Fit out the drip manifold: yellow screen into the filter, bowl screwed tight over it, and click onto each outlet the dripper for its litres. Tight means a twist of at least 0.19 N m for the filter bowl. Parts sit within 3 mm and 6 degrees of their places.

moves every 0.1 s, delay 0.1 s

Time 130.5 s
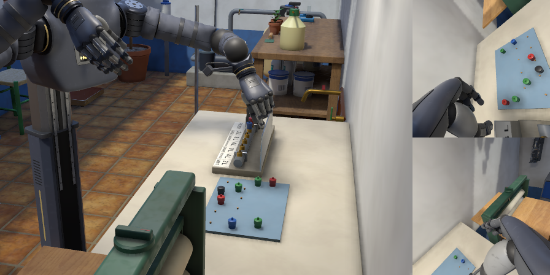C522 R459566532571567522520511403096t515488623i521606624m504606625r487607622l472604602e360583526 L543633600526596508472500596019t515477624i515429625m506457574r490460566l478461560e521593702

L500546475500502500500
L500550484500502500500
L500547492
L500538497499501499500
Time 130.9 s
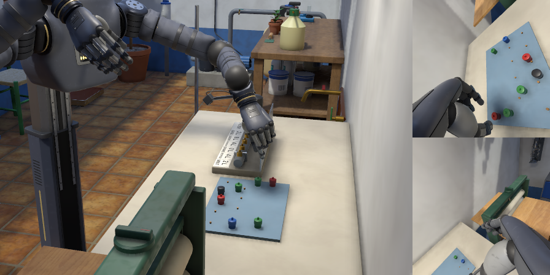C522 R459566532571567522520511403096t515488623i521606624m504606625r487607622l472604602e360583526 L543652590526596508475499597019t515477624i515429625m506457574r490460566l478461560e519600691

L500524499
L500511500
hold
hold
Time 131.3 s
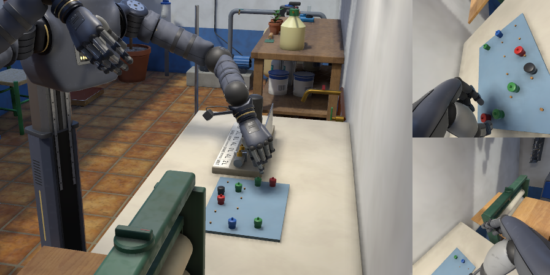C522 R459566532571567522520511403096t515488623i521606624m504606625r487607622l472604602e360583526 L543660590527596507476500597019t515477624i515429625m506457574r490460566l478461560e517606689

hold
hold
L500507501
L500514501
L500518500
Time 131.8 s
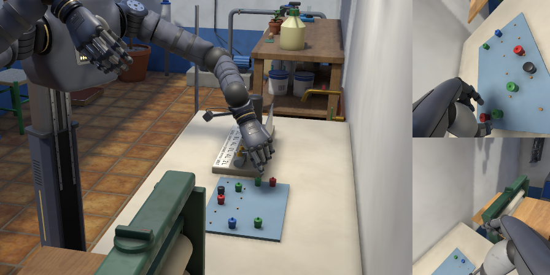C522 R459566532571567522520511403096t515488623i521606624m504606625r487607622l472604602e360583526 L543662590527596507476500597019t515477624i515429625m506457574r490460566l478461560e516606689

L500518500
L500515500
L500511501
L500506501
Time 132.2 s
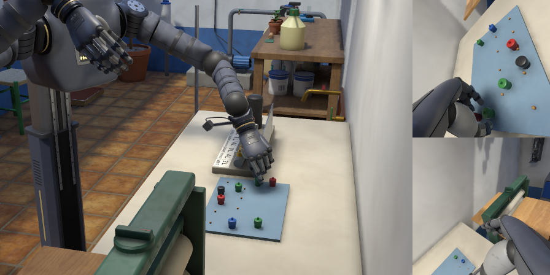C522 R459566532571567522520511403096t515488623i521606624m504606625r487607622l472604602e360583526 L544669590527596507476500597019t515477624i515429625m506457574r490460566l478461560e515609689

hold
L500500500
hold
Lt500496500i500504500
Lt500495500i500505500
Li500505500
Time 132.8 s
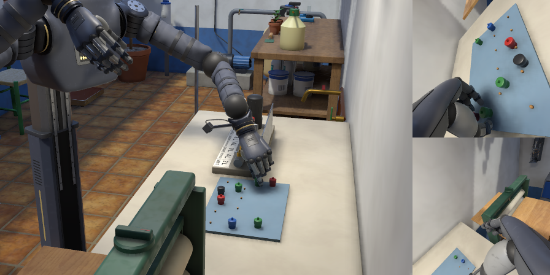C522 R459566532571567522520511403096t515488623i521606624m504606625r487607622l472604602e360583526 L543670590527596507476500597016t515475624i515431626m506457574r490460566l478461560e514610689

Lt500496500i500505500
Lt500496500i500505500
Lt500496500i500505500
Lt500496500i501506500
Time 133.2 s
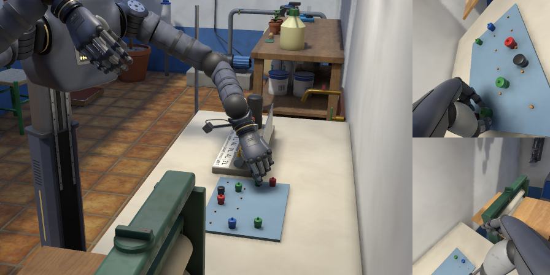C522 R459566532571567522520511403096t515488623i521606624m504606625r487607622l472604602e360583526 L543670590527596507476500597009t515471624i515437626m506457574r490460566l478461560e514610689

Lt500494498i501507498
Lt502482494i503518493m500500497r500499498l501500498
Lt503471488i505528487r500500497
L500498500t503469486i505529485m500500497l501500497
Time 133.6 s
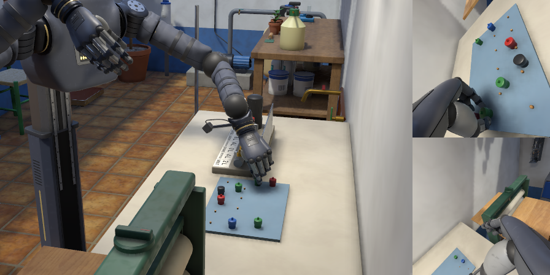C522 R459566532571567522520511403096t515488623i521606624m504606625r487607622l472604602e360583526 L543670590527596507476500597006t515469624i516439625m506457573r490460565l479461559e514610689

L500490500t504468486i506530485m500500497r500500497e504492501
L500478500t504469487m500500497r500500497l501500497
L501463501m500500497r500500497
L502453503m500500497r500500497l500500498
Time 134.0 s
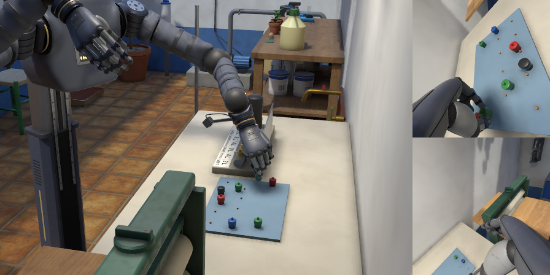C522 R459566532571567522520511403096t515488623i521606624m504606625r487607622l472604602e360583526 L543664590527596507475500597005t515469624i516440625m506456569r490460561l479461555e516607689

L503446506m500500497r500499497l500500498
L505446510
L507448518m500500497r500499498l500499498
L509453527e507476524
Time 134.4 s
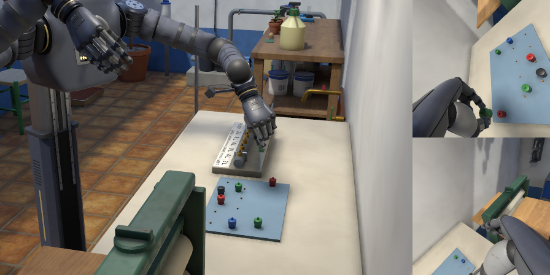C522 R459566532571567522520511403096t515488623i521606624m504606625r487607622l472604602e360583526 L545642593527596506476500597005t515469624i516440625m506456566r490459558l479461553e519599693

L509462538e504479534
L507474547m500499499r499499499l500499499e500482543
L504488553e494489551
L500499555
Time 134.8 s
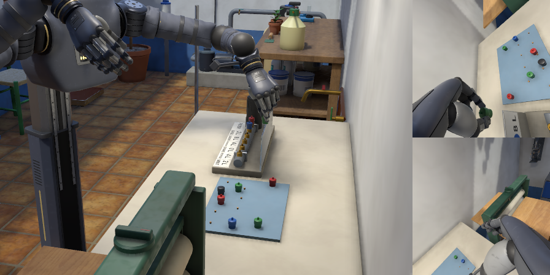C522 R459566532571567522520511403096t515488623i521606624m504606625r487607622l472604602e360583526 L549627610527596506476500597006t515469624i516440625m507456563r490459557l478459552e521590707

L496508555m500499499r500498499l500499499
L493513554
L491518553
L489521551
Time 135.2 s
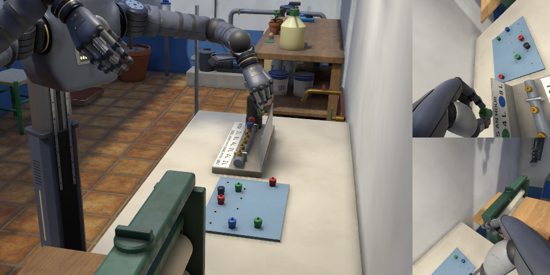C522 R459566532571567522520511403096t515488623i521606624m504606625r487607622l472604602e360583526 L547631633527596506476501597006t515469624i516440625m507455562r490457556l478458551e515587730

L487525549
L486527544
L488526534
L491523522
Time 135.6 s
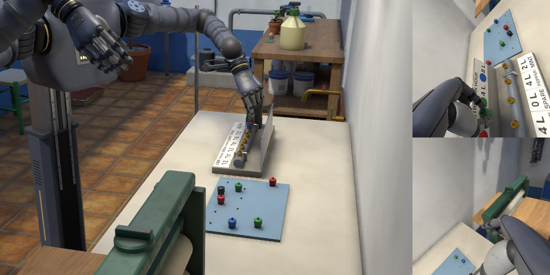C522 R459566532571567522520511403096t515488623i521606624m504606625r487607622l472604602e360583526 L542642653527596507476500597006t515469624i516440625m507455562r490457556l478458551e505582748

L496515510
hold
hold
hold
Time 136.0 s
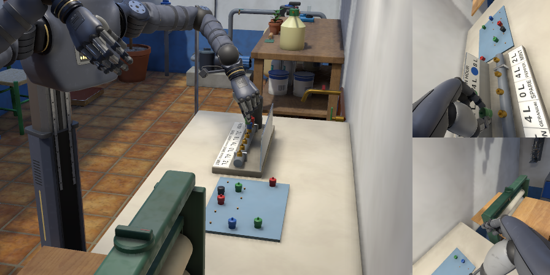C522 R459566532571567522520511403096t515488623i521606624m504606625r487607622l472604602e360583526 L541647657527596507476500597006t515469624i516440625m507455562r490457556l478458551e501580752

L499506500499501500500
L498512501498501500500
L498515501
L499513500
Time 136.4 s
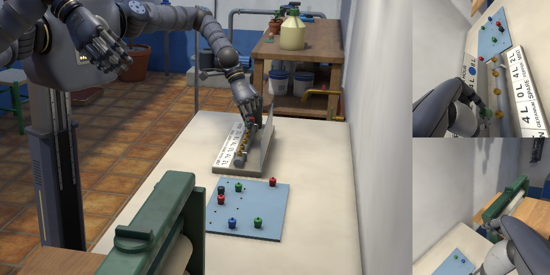C522 R459566532571567522520511403096t515488623i521606624m504606625r487607622l472604602e360583526 L540650658527596505476502597006t515469624i516440625m507455562r490457556l478458551e501580752

L500510499t505469486i506529486
L500507500
L500505500
L500504500
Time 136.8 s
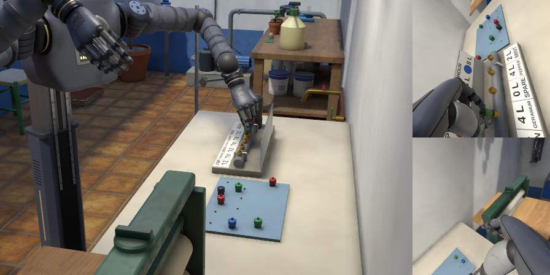C522 R459566532571567522520511403096t515488623i521606624m504606625r487607622l472604602e360583526 L540654657527596505476502597006t516468624i515439625m507455562r490457556l478458551e502582752

hold
hold
hold
L500504501499500499500t506458477i509540476
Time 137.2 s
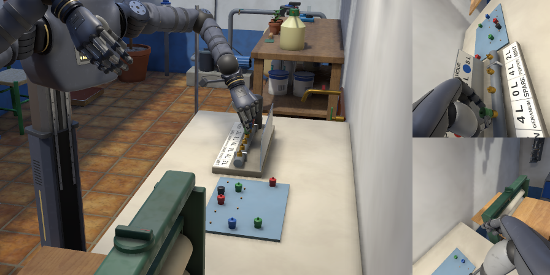C522 R459566532571567522520511403096t515488623i521606624m504606625r487607622l472604602e360583526 L540655657527596505476502597006t516468624i515439625m507455562r490457556l478458551e502582751

L502507501t507456475i510542473
L502508502498500500500t507456474i510543472
L502510502
L503512502499500500500
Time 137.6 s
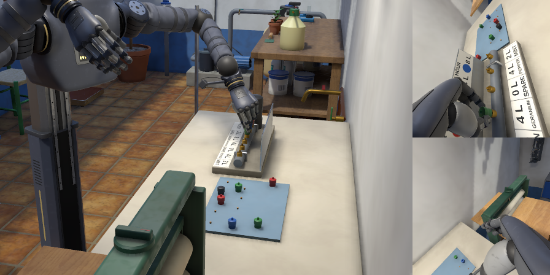C522 R458566532571567522520511403096t515488623i521606624m504606625r487607622l472604602e360583526 L540656658528596502476505597005t515466623i515438625m507455562r490457556l478458551e502582752

L504513501
L505513501
L505514500500500501500
hold
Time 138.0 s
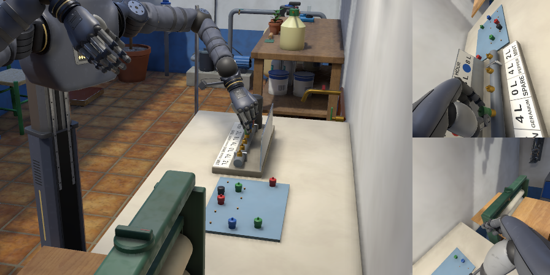C522 R457565532571567522520510403096t515488623i521606624m504606625r487607622l472604602e360583526 L540657658529596501477506597004t515465623i515437625m507455562r490457556l478458551e501583752

hold
L503508499502499501500
L501502499503499502500
R504501498 L500499498503500502500t506459476
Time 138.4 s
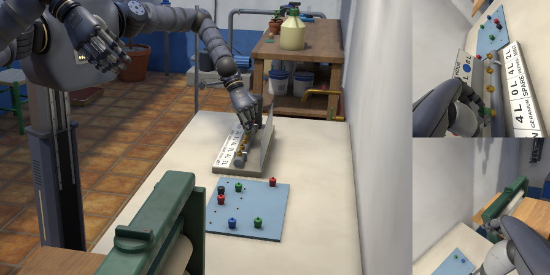C522 R458566532571567522520510403096t515488623i521606624m504606625r487607622l472604602e360583526 L540656658529596502476505597004t515465623i515437625m507455562r490457556l478458551e501583752

R502500499 L499497499502500501500
L499497499501500500500
hold
R499500500
hold
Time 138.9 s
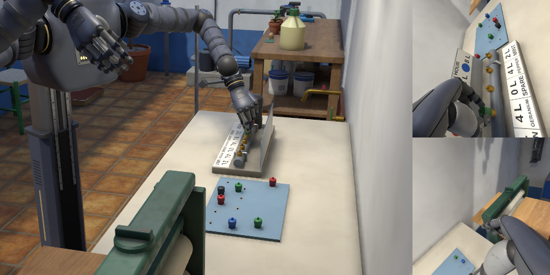C522 R459566532571567522520511403096t515488623i521606624m504606625r487607622l472604602e360583526 L540656658527596504476502597004t515465623i515437625m507455562r490457556l478458551e502582752

Lt504467484i507537482
Lt501488496i502514496
Lt500501500i500499500
Lt500501500i500497500
Lt500502499i500496499
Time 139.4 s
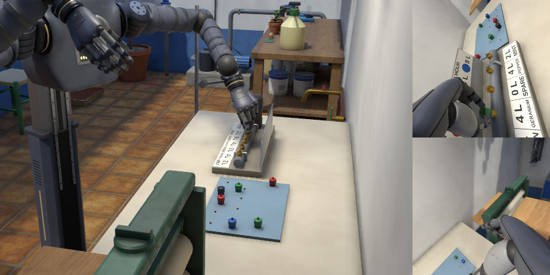C522 R459566532571567522520511403096t515488623i521606624m504606625r487607622l472604602e360583526 L540656658528596504476503597007t515468624i515437625m507455562r490457556l478458551e502582752

Lt500502499i500496500
Lt500509500i500494500m500501505r500502504l501502504
Lt500508501i500496500m500501506r500501503l500501503
Li500498500m500500506r500502507l501502506
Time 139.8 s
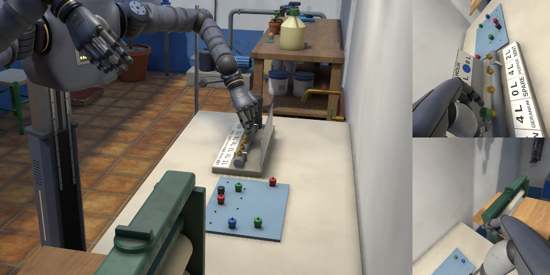C522 R459566532571567522520511403096t515488623i521606624m504606625r487607622l472604602e360583526 L540655658528596504476503597013t515472623i515431625m507455563r490457556l478459551e502582752

Lm500500506r500501504
Lm500501505r500500504l500500503
Lm500500502r500500502l500500502
L500499500m500500502r500500502l500500502
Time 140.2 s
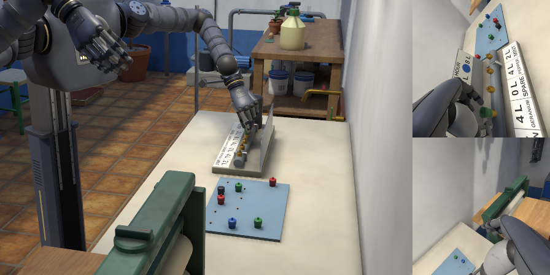C522 R459566532571567522520511403096t515488623i521606624m504606625r487607622l472604602e360583526 L540655658528596504476502597020t515478624i515429625m507456572r490459563l479461557e502582752

L500490500
L499480497500501500500r500500502
L495478482500504500500m500500501r500501501l501500501
L490482464501507500500r500501501
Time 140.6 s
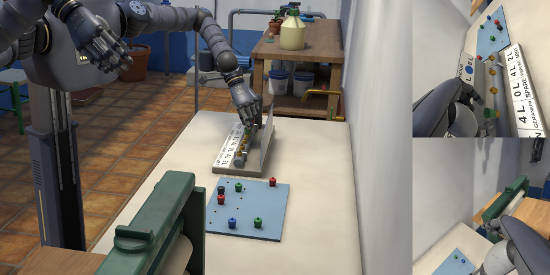C522 R459566532571567522520511403096t515488623i521606624m504606625r487607622l472604602e360583526 L540651657528596504477502597020t515478624i515429625m507456573r490459565l478461559e501581752

L486490451501510501500e522519470
L486497447500511500500e524519462
L485502446500512500500
L485504447500512500500
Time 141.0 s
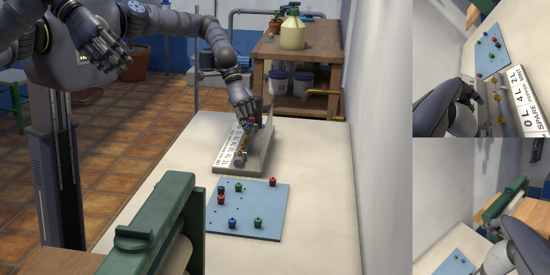C522 R459566532571567522520511403096t515488623i521606624m504606625r487607622l472604602e360583526 L535647639528596501490502599020t515478624i515429625m507456574r490460566l479461560e509588741

L484506448500513500500
L485507448500513500500
L485508448501513500500
L485509447500513500500
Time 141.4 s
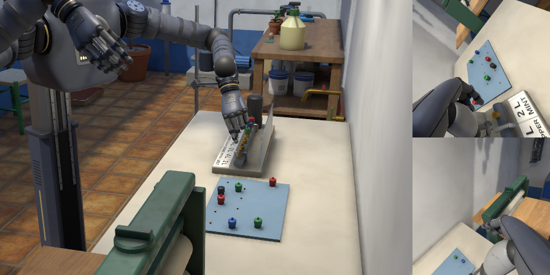C522 R459566532571567522520510403096t515488623i521606624m504606625r487607622l472604602e360583526 L528649617527596497508501600020t515478624i515429625m507456574r490460566l479461560e516596721

L485511448500513500500
L485511449500512500500e503507449
L485512449500512500500
L486514451500511500500
